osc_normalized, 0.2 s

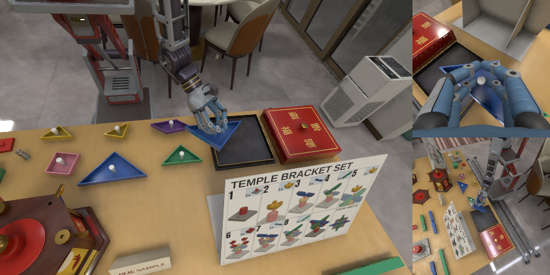R 623 447 129, 61 48 -63, 62 -79 0, 0, tips 18 -7 146, 18 6 146, -18 11 147, -18 -11 147. Base. Camera 955 274 623, -51 21 -83, 21 97 11

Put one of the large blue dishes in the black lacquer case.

[-0.168, 0.223, 0.003, 0.000, 0.000, 0.000, 1.00, 0.000, 0.000, 0.000, 0.000, 0.000, 0.000, 0.000, 0.000, 0.000, 0.000, 0.000, 0.000, 0.000, 0.000, 0.000]
